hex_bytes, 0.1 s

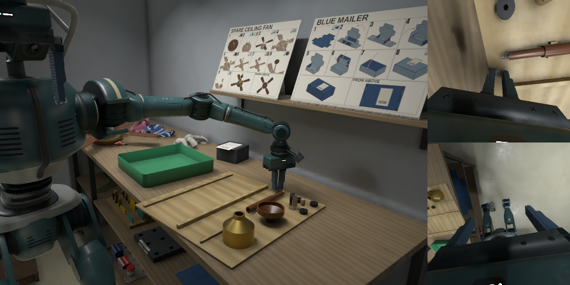R -283 54 436, 0 100 0, -70 0 -72, 110. L 238 450 1041, 0 100 0, -92 0 -39, 16. Base. Camera 477, 0 26 96, 100 -1 0

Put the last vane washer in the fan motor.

80080080080080080000081084C6F6800800800FFF800800800
